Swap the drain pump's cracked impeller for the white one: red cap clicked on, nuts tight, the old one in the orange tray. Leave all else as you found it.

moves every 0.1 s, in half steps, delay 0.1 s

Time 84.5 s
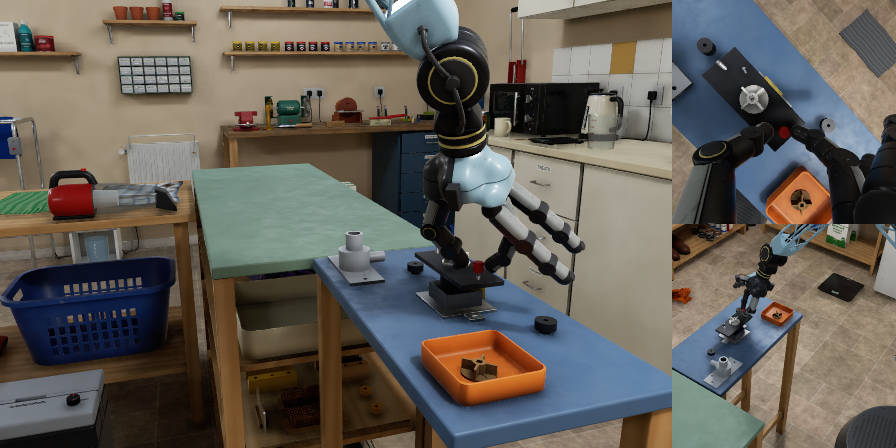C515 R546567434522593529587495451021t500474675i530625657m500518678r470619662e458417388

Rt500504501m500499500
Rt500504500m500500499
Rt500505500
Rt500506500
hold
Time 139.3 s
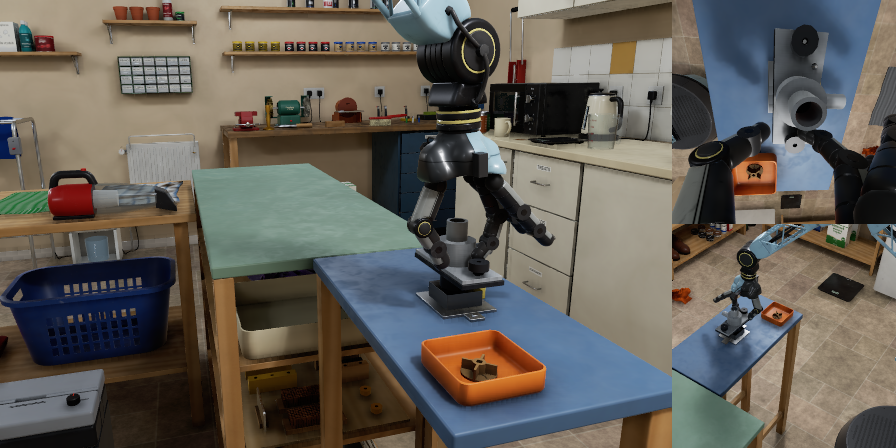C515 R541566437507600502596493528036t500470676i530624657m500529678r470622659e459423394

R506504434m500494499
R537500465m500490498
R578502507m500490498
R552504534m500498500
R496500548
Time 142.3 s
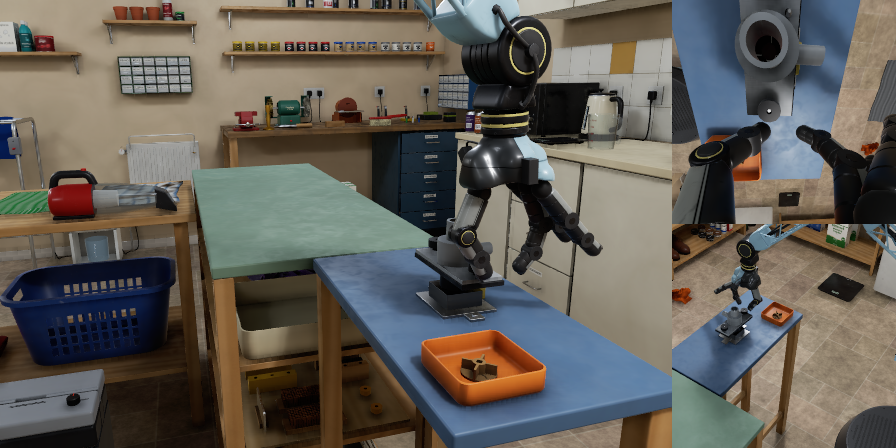C515 R555567428505600501596495528034t500470676i530624657m500527678r470622659e468426390

R500500500
R500504503
R482502523
R468500544
R479500555
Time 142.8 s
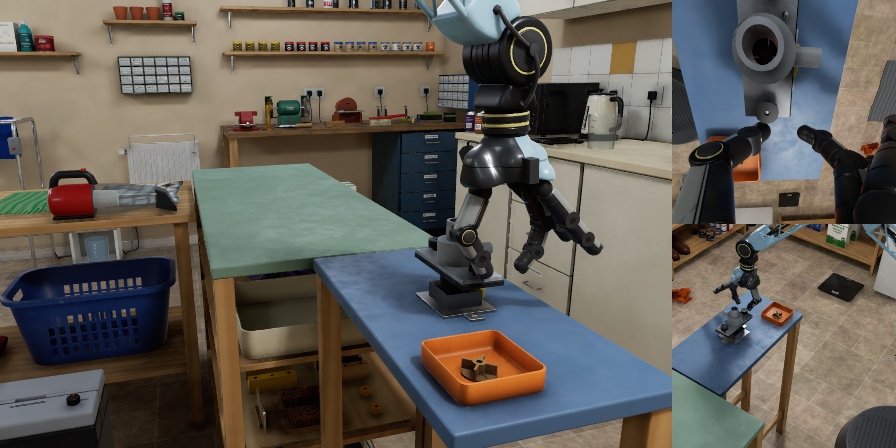C515 R553567430506600502596494527036t500469676i530624657m500528678r470622659e467426391

R489500566
R466504538t500507499
R434502499t500509498
R455496466t500504499
R502496452t500501500
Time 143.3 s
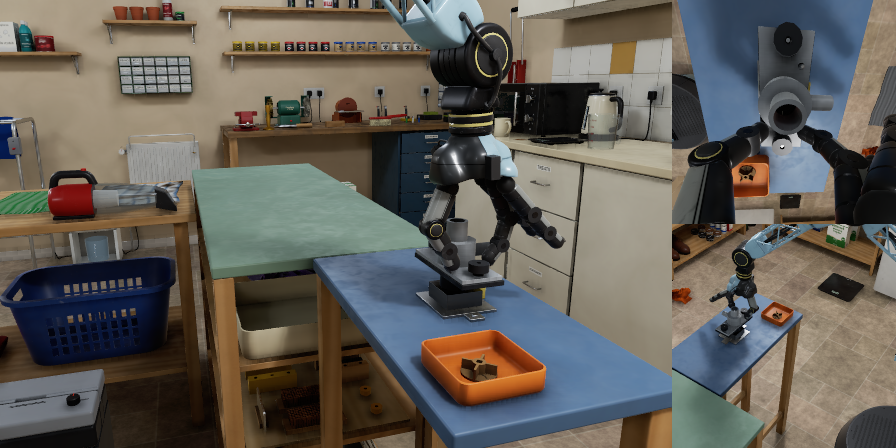C515 R543567439506600501596494528036t500469676i530624657m500528678r470622659e461425395

R516504441
R507504435t500499500m500494499
R537500465m500490498
R576500506m500491498
R552504534m500498500
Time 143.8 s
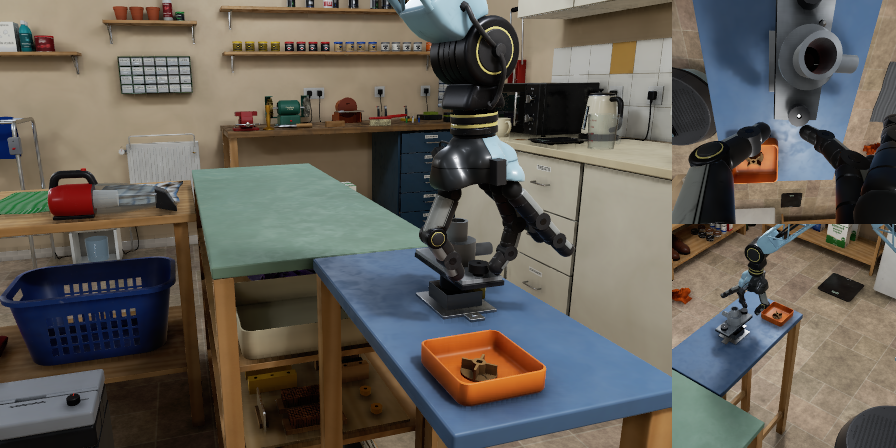C515 R546566427506600502596493528037t500469676i530624657m500530678r470622659e463422389

R496500548
R479494555m500502501
R486498565
R466502538t500508499e471494521
R433500500t500510499e456468505
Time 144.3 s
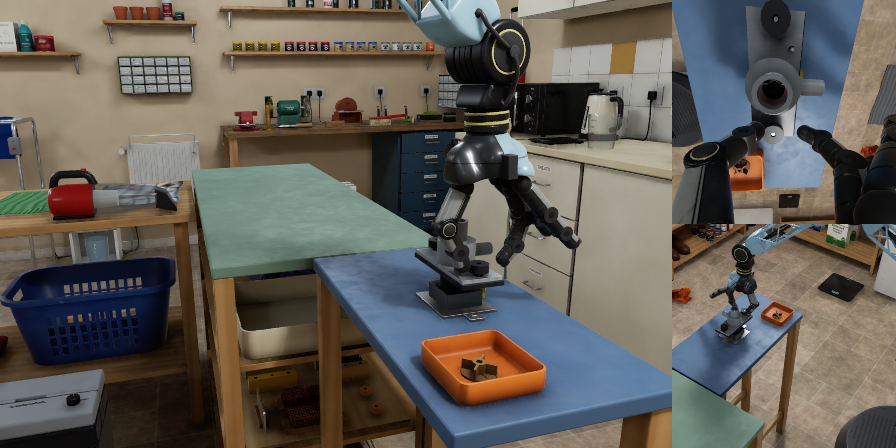C515 R550567439505600501596494528041t500464677i530624657m500528678r470622659e463427395

R453496467e475466486
R502498452t500501500e503482478
R516504441t500499500
R507502435m500494499
R537498465m500490498
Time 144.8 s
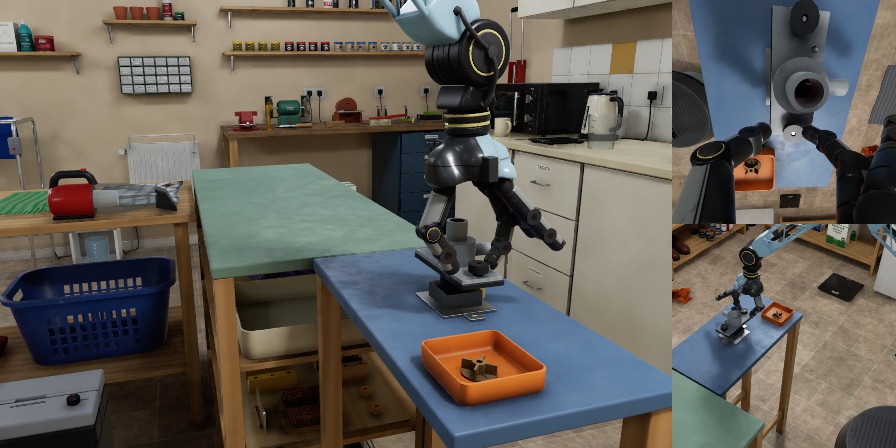C515 R544567430506600502596494528043t500470676i530624657m500536680r470622659e461421390

R578500504m500490498
R552506534m500497499
R496502548m500501500
R477494557
R484498566
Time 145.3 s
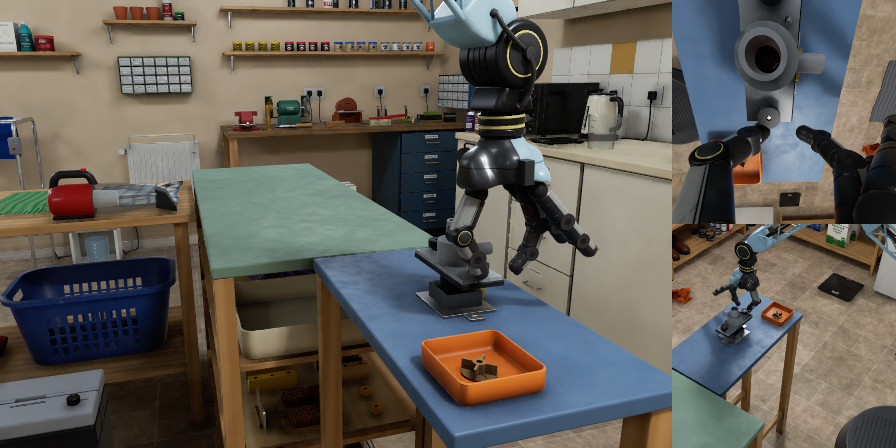C515 R552567430505600501596495528036t500467676i530624657m500527678r470622659e467427392

R464502539t500508498
R433500500t500509498
R453496467t500505499
R502498452t500501500
R515504439
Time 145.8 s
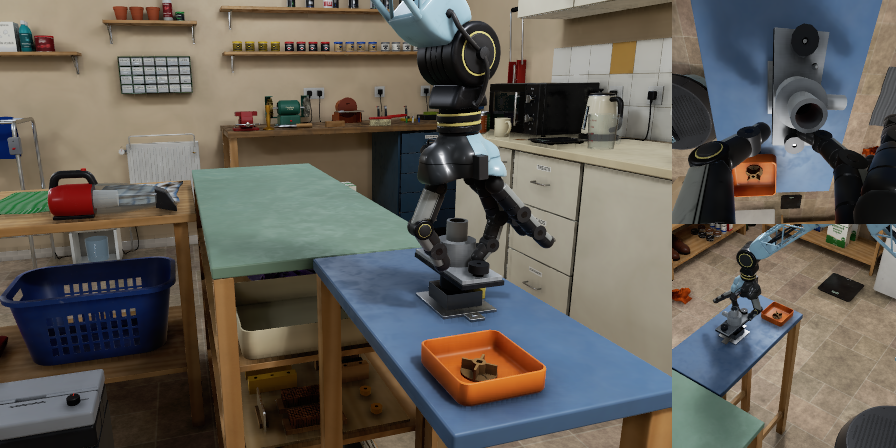C515 R541567437506600502596493528035t500470675i530624657m500528678r470622659e460423394

R506504434t500499500
R537500465m500490498
R578500507m500491498
R552504534m500498500
R496500548
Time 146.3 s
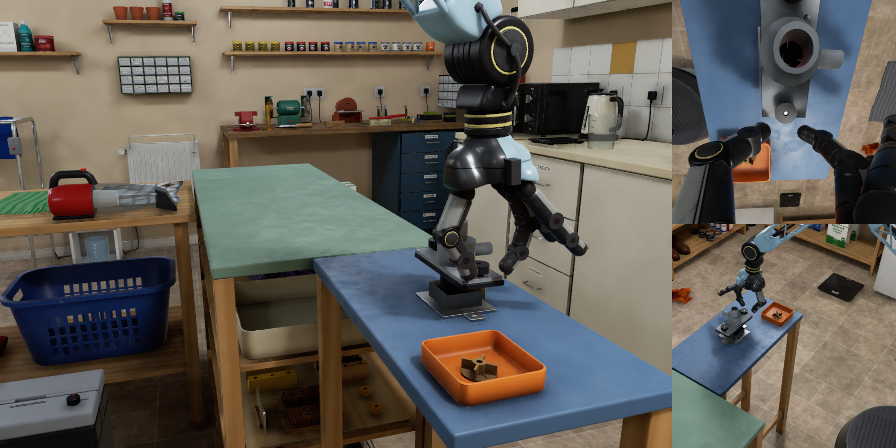C515 R551567428506600502596494528035t500470676i530624657m500528677r470622659e466425389

R477494557m500502501e481512531
R482498570t500501500e482514533
R453498560e467490522
R421498534t500511499e452466509
R454498475t500508499e473468490
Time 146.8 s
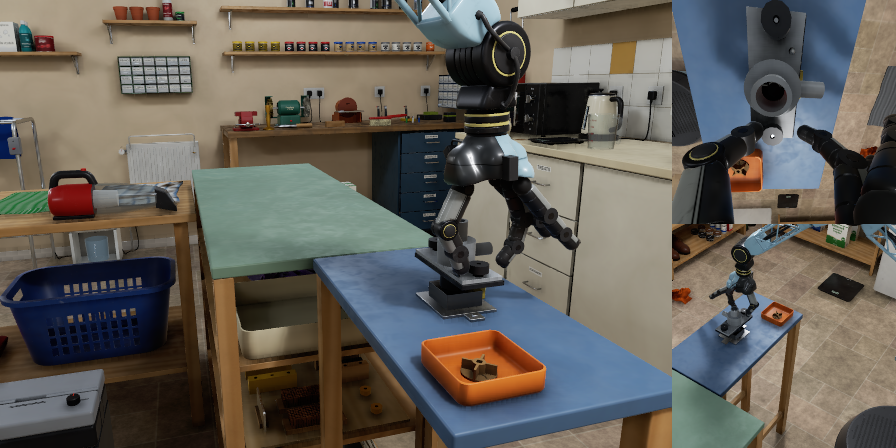C515 R548567439505600501596495529042t500463677i530624657m500528678r470622659e463427395

R511496444t500503500
R540502443t500501500
R538506450500496503500t500499500
R520502490498464507500m500496499
R504502529494434509500
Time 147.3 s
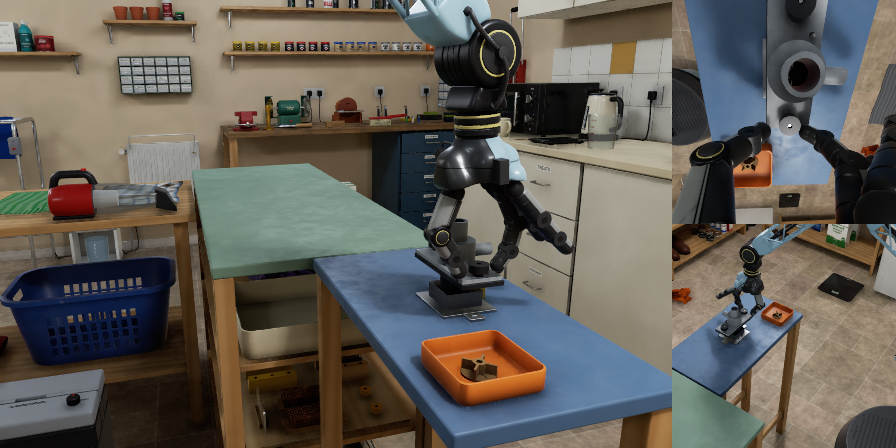C515 R547567429506600502595494530037t500470676i530624657m500530679r470622659e464423390

R495504534496448508500
R498500514498480504500
hold
hold
hold
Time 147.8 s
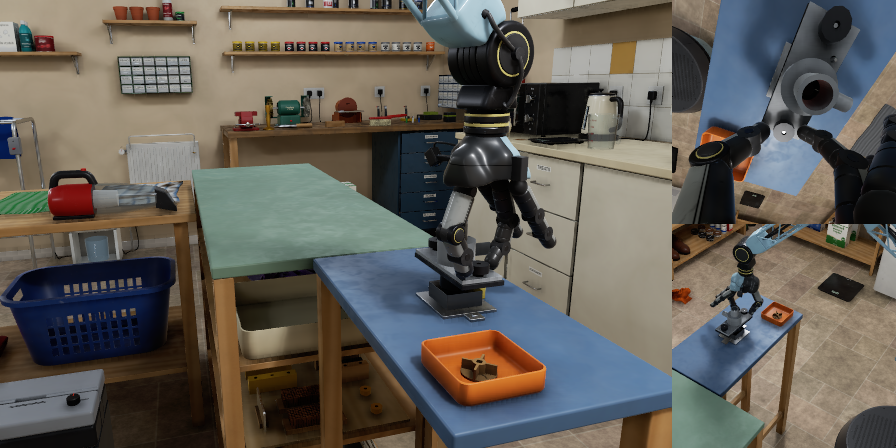C515 R547567434500600500581500559036t500469676i530624657m500528678r470622659e469426389

hold
Rt500504500m500497500r500502498
Rt500506500m500495500
R499500498
Rt500506500m500495500r500503497
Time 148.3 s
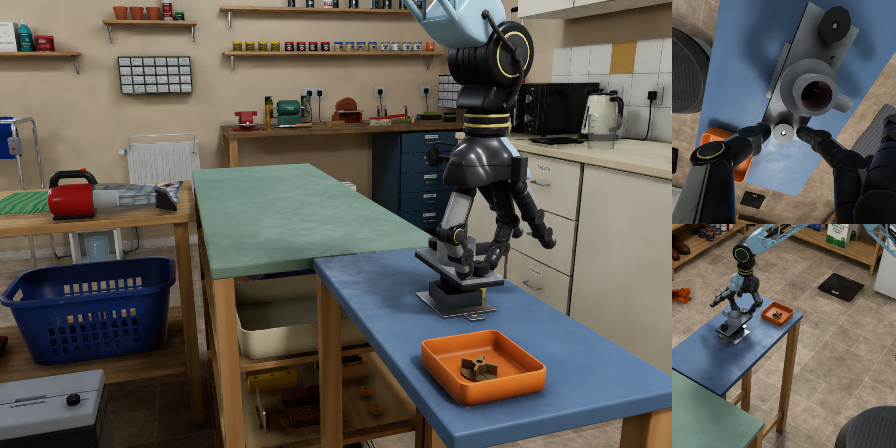C515 R547568434500600500581500559030t500472676i530624657m500525678r470621660e469426389

Rt500501500m500499500
R500498500500506500500t500511496i500497503m500483494r500502498
R500500500500532500500t500522490i500493506m500467484r500498501
R500500500500560500500t500531485i500493506m500455475r500495504
R498498501500574500500t500529486i500492506m500457477r500493505
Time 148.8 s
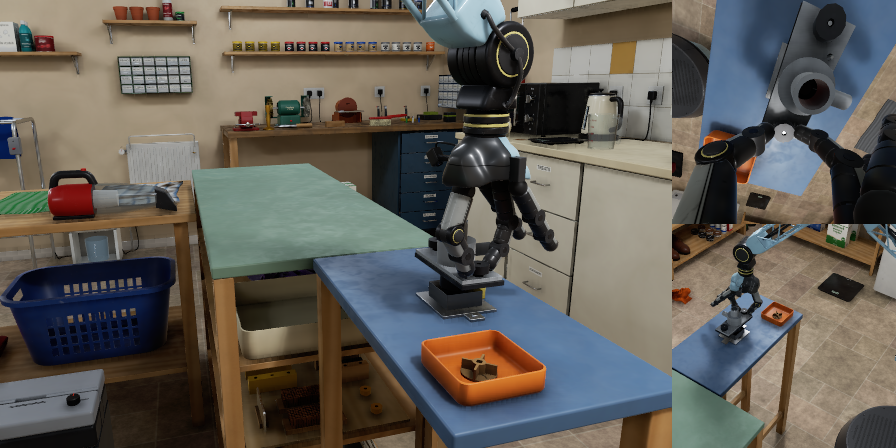C515 R547568434500600500586500550023t500476676i530622659m500522677r470619662e468426390

R500496500500576500500t500529487i500492506r500495504
R499498498500576500500i500492506r500497502
R499498498500576500500i500492505r500499500
R499498498500578500500t500528487i500492505e474512532
R500498500500574500500i500492505r500501499
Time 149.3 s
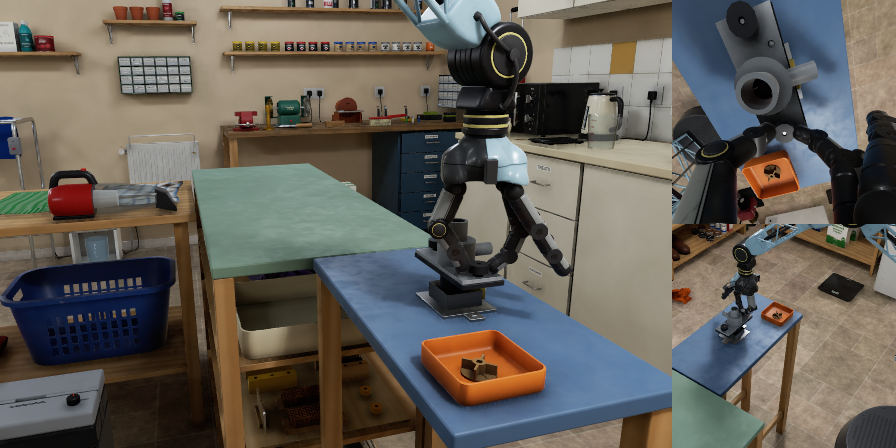C515 R547568434500600500599500485021t500477675i530610668m500522677r470607671e463428397

R500498500500548500500i500492505
hold
hold
hold
Rt500515495i500500499m500476491r500503498
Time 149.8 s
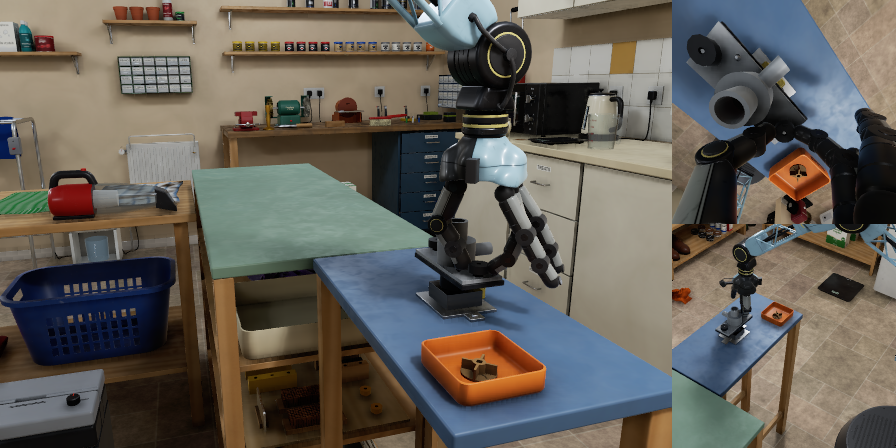C515 R547568434501600500588500453022t500477675i530600675m500522677r470603673e460430401

R499498498500506500500t500499500i500501499m500499500r500501500
Rm500501500
hold
Rt500500499
Rt500499500i500502499m500500499
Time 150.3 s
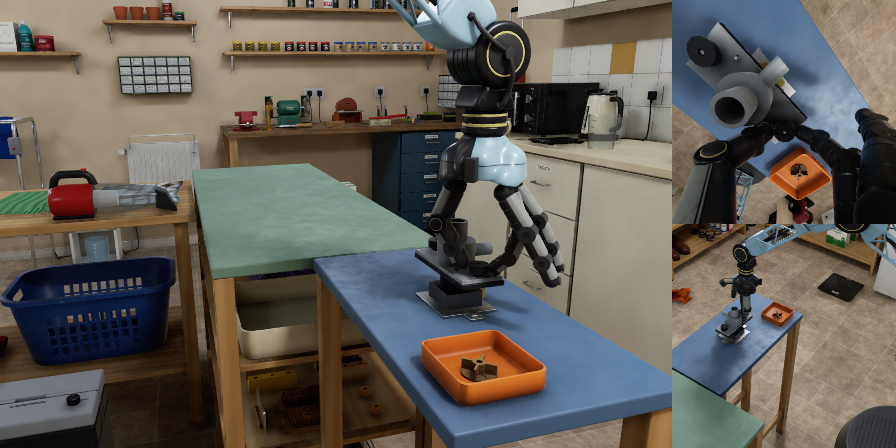C515 R547567434501600500588499452027t500475675i530600674m500525678r470603673e459430401

R500500500t500495500i500505498m500504500r500503498
R500496500t500490500i500514492m500509500r500512492
R500484500t500487500i500515490m500513500r500516488
R498470501500498500500t500490500i500514489m500508500r500515489
R496454511500486500500t500495500r500510492
R494444522500472500500i500509492r500509492
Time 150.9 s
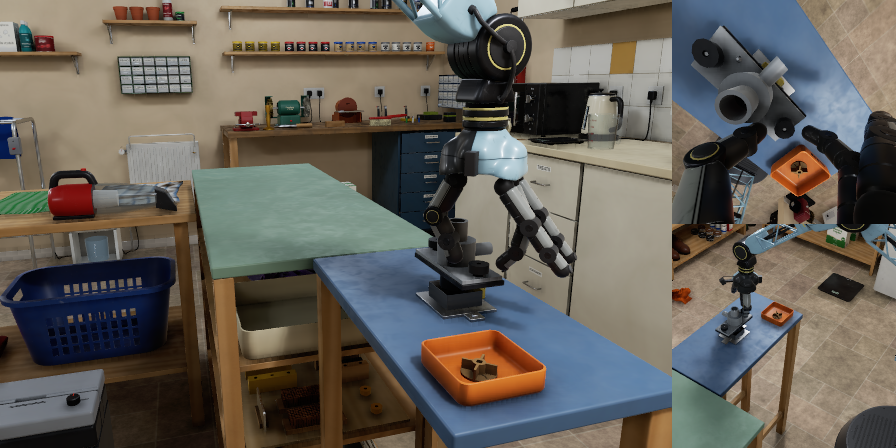C515 R547564434501600500587500451050t500463675i530614666m500536678r470616665e458428400

R490444540500452500500r500505496
R485454553498434501500r500503497
R481466561498426501500i500507494
R482476563500426500500i500507494
R482486563500424500500
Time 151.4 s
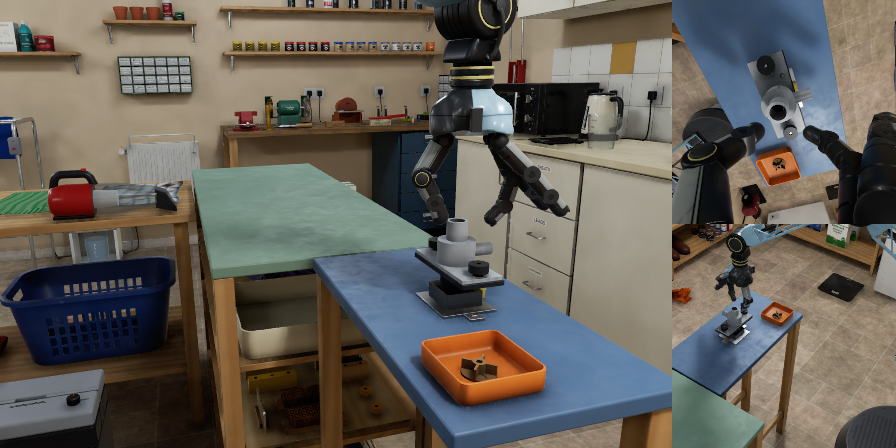C515 R543552445500600500600500497051t500462675i530618662m500536678r470624658e456423397

R482496563500424500500i500505496e507514510
R481512561500430500500
R482524556500436500500
R488538541500450500500
R492548526500466500500
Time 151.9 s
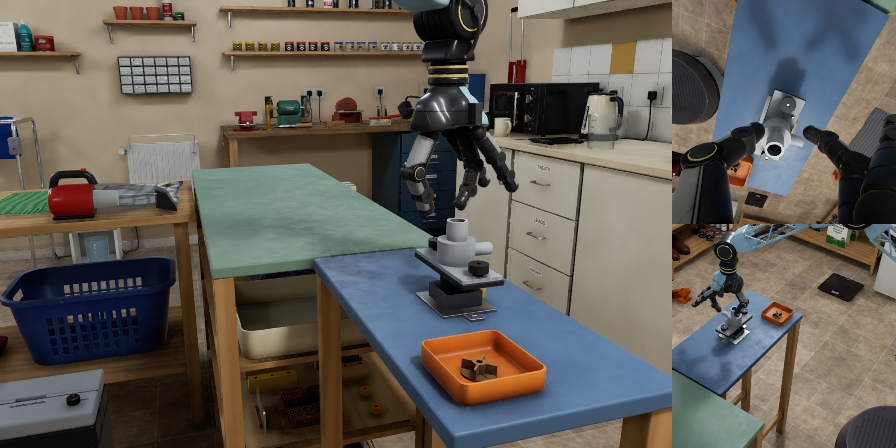C515 R539553463500600500576500564051t500462675i530625657m500536678r470624657e460429400

R496540515503482500500
R498526504
R500510500
R499504498500500500500
R500500500
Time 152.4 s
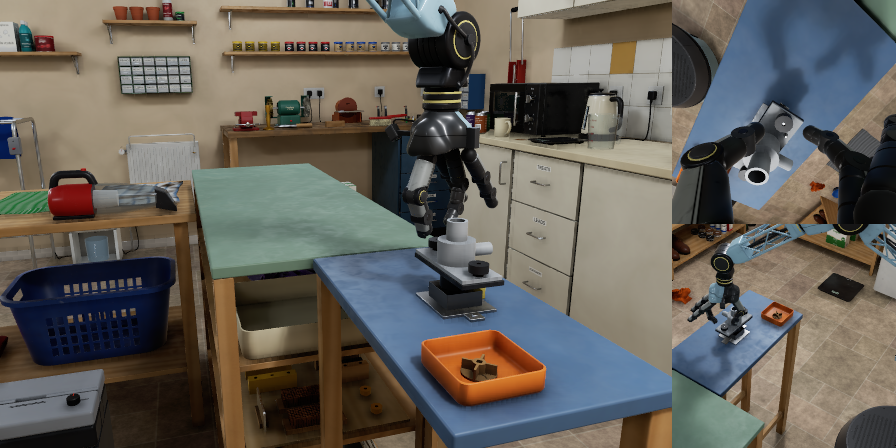C515 R538561465500600500568500573051t500462675i530625657m500536678r470624657e462432401

hold
hold
hold
R500512500t500503500m500497500
R500524500t500504500m500496500
R500528500m500496500
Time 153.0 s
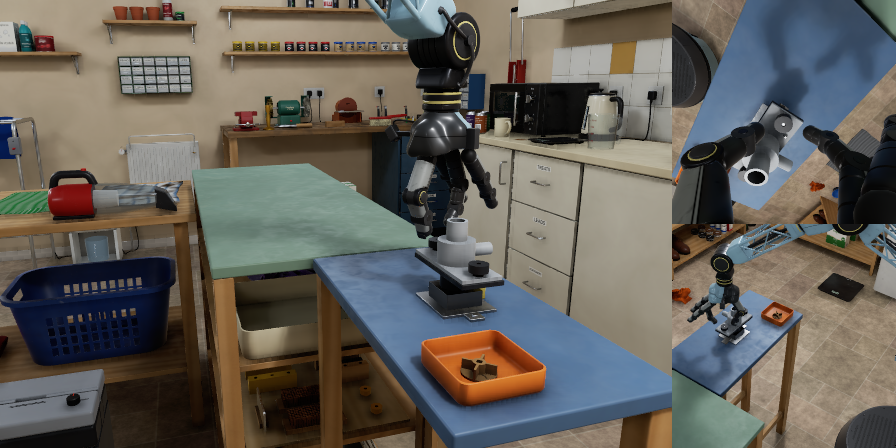C515 R538562465500600500568500573051t500462675i530625657m500536678r470624657e462433402

R500522500t500504500m500496500
R499516498t500504500m500496500
R499510498t500504500m500496500
R502504499500502500500t500504500m500496500
Rt500504500m500496500
